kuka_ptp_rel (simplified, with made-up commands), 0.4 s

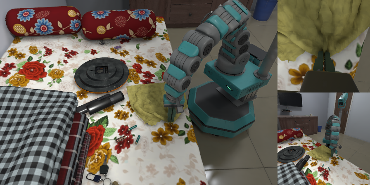R joints 4 13 -18 16 29 25 129, 623 188 15, 1 1 -100, -88 47 0, 3. Torso joints 211. Camera 1035 642 771, -34 -62 -70, -87 49 -1

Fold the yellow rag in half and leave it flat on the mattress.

PTP_REL {A1 0.60, A2 -1.29, A3 0.82, A4 0.29, A5 -0.66, A6 1.10, A7 -1.97}
GRIP(0.0)
